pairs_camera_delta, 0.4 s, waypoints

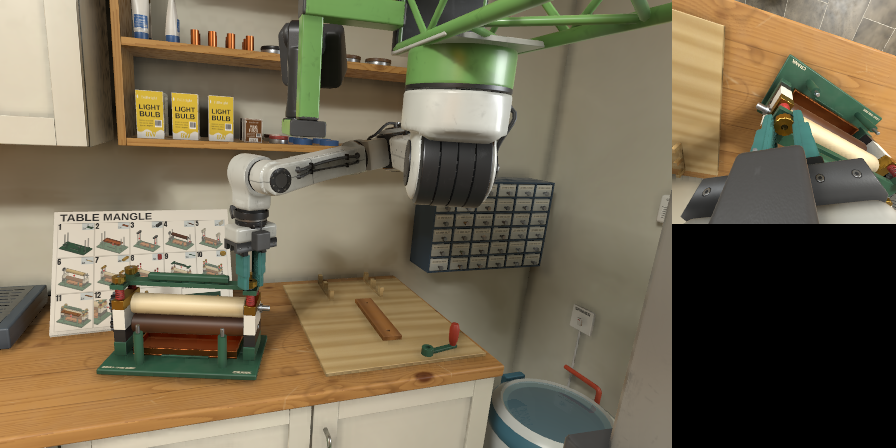R -177 119 876, -6 97 23, -72 12 -68, 24. Base. Camera 1423, 6 -97 -23

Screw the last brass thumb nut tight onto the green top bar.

position x=+0 y=-2 z=+0 rotation rx=-2.7 ry=+50.7 rz=+12.0 grip=-6 | base forward=+0 left=+0 turn_left=+0.0
